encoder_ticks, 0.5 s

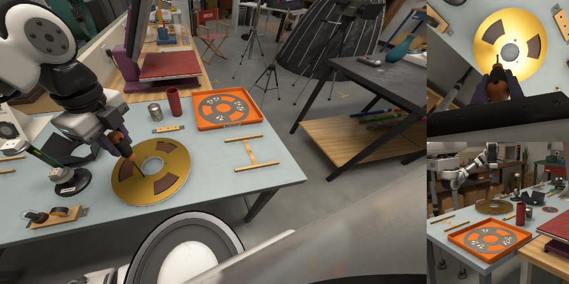R joints -88 109 54 124 53 107 -99, 530 105 184, 1 0 -100, 79 -61 1, 31. Torso joints 527. Base. Camera 242 -28 455, 61 -23 -76, -36 -93 0
1042,3286,2658,3454,2653,3261,917,31,527,0,0,2048

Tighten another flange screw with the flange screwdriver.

1046,3275,2661,3457,2661,3264,1650,22,526,0,0,2048
